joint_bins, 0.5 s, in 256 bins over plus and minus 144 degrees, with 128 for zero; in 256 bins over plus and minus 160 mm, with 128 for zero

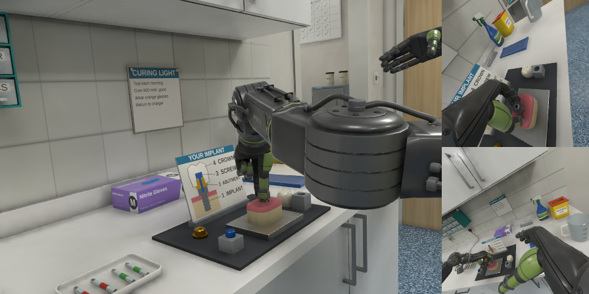R joints 78 45 -22 107 -96 82 -96, 478 -144 358, 9 89 -45, 99 -11 -2, 96, tips 15 -12 123, 21 106 124, 4 106 125, -13 107 122, -28 104 102. L joints 92 49 -82 77 97 -65 -12, 598 250 83, -1 0 -100, -77 64 1, 26, tips 15 -26 124, 24 -69 125, 6 -67 125, -10 -42 56, -22 -40 52. Torso joints 357. Camera 78 753 292, 79 -60 -14, -61 -79 -7

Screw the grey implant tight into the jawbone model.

128 128 128 128 128 128 128 255 128 128 128 128 128 128 128 128 128 128 128 128 128 128 128 131 124 124 139 99 114 190 86 128 128 128 128 128 128 128 128 128 128 128 133 128 129 131 127
